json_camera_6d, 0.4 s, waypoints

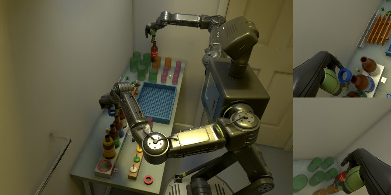R 20 -390 1616, -10 68 73, -57 -64 52, 27, tips 15 18 124, 15 75 126, 7 44 74, -10 40 66, -22 39 59. L -167 65 1190, -2 77 63, 70 47 -54, 21, tips 15 -21 124, 15 -69 125, 6 -45 63, -10 -43 56, -22 -42 51. Base. Camera 1021, 2 -77 -64
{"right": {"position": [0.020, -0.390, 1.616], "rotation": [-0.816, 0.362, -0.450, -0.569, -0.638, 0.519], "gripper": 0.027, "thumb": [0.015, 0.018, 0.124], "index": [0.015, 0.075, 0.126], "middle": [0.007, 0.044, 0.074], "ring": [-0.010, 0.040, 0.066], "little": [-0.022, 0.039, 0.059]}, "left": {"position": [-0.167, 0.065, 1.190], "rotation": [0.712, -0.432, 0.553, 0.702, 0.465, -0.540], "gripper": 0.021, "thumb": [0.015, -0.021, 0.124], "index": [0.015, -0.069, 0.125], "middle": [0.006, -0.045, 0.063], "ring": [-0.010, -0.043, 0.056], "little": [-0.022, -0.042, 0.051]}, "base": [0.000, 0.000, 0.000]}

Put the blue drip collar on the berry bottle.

{"right": {"position": [0.052, -0.434, 1.758], "rotation": [-0.931, 0.233, -0.283, -0.357, -0.745, 0.563], "gripper": 0.027, "thumb": [0.015, 0.018, 0.124], "index": [0.015, 0.075, 0.126], "middle": [0.007, 0.044, 0.074], "ring": [-0.010, 0.040, 0.066], "little": [-0.021, 0.039, 0.059]}, "left": {"position": [-0.167, 0.065, 1.191], "rotation": [0.712, -0.432, 0.553, 0.702, 0.465, -0.540], "gripper": 0.006, "thumb": [0.017, -0.037, 0.121], "index": [0.017, -0.054, 0.121], "middle": [0.006, -0.044, 0.062], "ring": [-0.010, -0.043, 0.056], "little": [-0.021, -0.041, 0.052]}, "base": [0.000, 0.000, 0.000]}
